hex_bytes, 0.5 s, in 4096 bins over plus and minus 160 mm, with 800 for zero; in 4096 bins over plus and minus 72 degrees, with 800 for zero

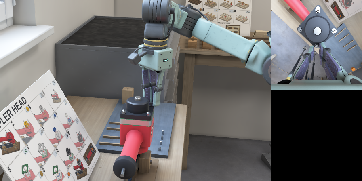R 60 427 1107, 0 100 -1, -62 1 78, 15. Base. Camera 628, 1 34 94, 100 -3 0

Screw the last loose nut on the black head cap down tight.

81B7BA804802805CB8EF6800800800
